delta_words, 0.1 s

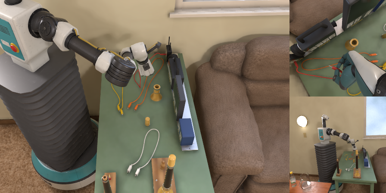R 25 1042 1107, -11 66 74, 46 69 -56, 0, tips 19 35 106, 19 55 108, 7 45 63, -10 43 56, -22 42 51. Base. Camera 1922, 1 76 65, 100 -1 0

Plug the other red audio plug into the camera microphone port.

R right 4 down 3 away 2 tipaway 2 cw 7 close 1t500505497i501495498m500500500r500500500l500500500 B500500500
